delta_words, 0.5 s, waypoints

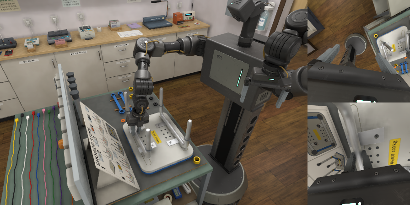R -104 788 758, -16 98 -7, 90 18 41, 21. L 384 439 575, 0 100 0, -96 0 29, 110. Base. Camera 876, 0 61 79, 100 1 0

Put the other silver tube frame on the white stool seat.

R right 1 down 4 tipaway 0 close 21 L right 0 B500500500
